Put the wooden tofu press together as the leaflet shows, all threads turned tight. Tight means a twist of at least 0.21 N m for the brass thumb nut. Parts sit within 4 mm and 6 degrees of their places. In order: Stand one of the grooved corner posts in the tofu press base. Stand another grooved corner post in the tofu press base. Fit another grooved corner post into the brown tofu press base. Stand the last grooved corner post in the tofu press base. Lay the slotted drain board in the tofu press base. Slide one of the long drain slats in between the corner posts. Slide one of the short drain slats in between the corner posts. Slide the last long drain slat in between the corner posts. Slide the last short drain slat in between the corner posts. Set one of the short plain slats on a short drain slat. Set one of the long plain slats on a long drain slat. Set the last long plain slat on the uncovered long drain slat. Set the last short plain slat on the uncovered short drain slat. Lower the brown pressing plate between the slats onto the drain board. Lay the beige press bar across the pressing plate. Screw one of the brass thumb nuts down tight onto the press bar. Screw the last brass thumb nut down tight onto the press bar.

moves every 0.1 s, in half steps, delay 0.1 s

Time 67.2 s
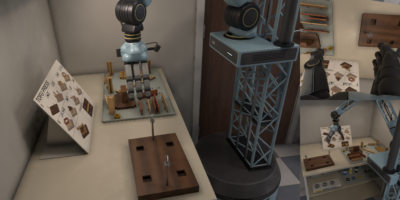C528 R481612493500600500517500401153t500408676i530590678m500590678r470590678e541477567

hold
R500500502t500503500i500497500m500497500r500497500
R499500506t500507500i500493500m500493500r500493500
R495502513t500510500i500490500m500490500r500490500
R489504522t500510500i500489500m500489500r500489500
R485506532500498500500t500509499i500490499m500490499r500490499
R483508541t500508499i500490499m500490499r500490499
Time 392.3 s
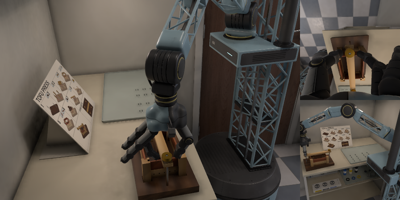C528 R506632410500600500402500479041t500467676i530624657m500531678r470624657e551518507

R500498500500408500500
R500498500500408500500
R500500502500408500500
R502500502500408500500
R502500502500412500500
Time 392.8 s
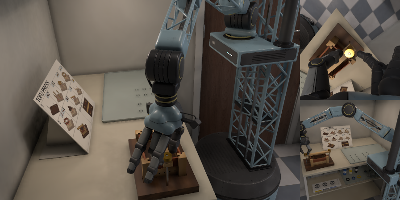C528 R506632410500600500452500412041t500467676i530625657m500531678r470625657e545520511

R500500500500428500500
R500500500500448500500
R500500500500472500500
hold
hold
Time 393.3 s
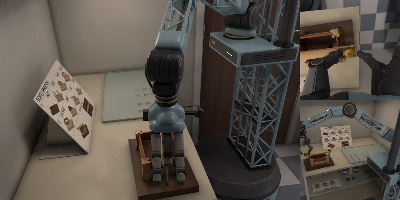C528 R506632410500600500500500400041t500467676i530625657m500531678r470625657e542521512

R500498500
hold
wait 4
Rt500504500m500496500
R500500502t500508500m500493500
Rt500511500m500490500
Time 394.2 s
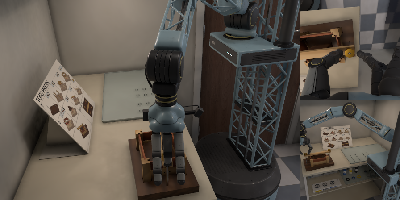C528 R506632410500600500499500400038t500468676i530625657m500529678r470625657e542521512

R500500502t500501500m500498500
Rt500505498i500497502m500492497r500497502
R500500500500504500500t500511496i500493506m500482493r500494505
R500500500500520500500t500519493i500493506m500472488r500493506e498502500
R500498500500540500500t500513495i500492506m500481493r500492506
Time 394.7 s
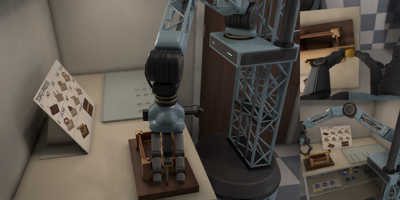C528 R506632410500600500497500400026t500474676i530621660m500523677r470621660e542521512

R500498502500564500500t500510497i500492506m500486495r500492506
R500498502500582500500t500512496i500492506m500481493r500492506
R500498502500590500500t500514494i500492505m500478491r500492505
R500498502500590500500t500516494i500492505m500475490r500492505
R500498500500590500500t500517493i500492505m500474489r500492505
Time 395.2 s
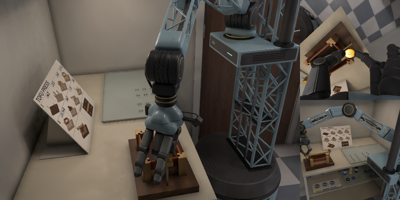C528 R506632411500600500435500424025t500475675i530609669m500523677r470609669e547519509

R500498500500590500500t500518494i500492505m500473489r500492505
R500498502500580500500i500492505r500492505
R500498502500560500500
R500498502500544500500
R500498502500538500500
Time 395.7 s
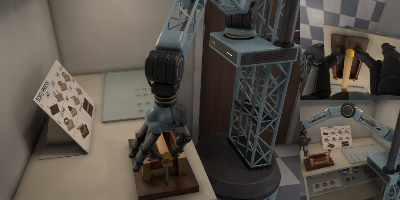C528 R506632411500600500401500484024t500475675i530598675m500522677r470599675e552518507

R500498502500536500500t500518493i500500499
R500498500500536500500
R500498502500538502500
R500498502500538502500i500497501r500500499
R500498502500538500500
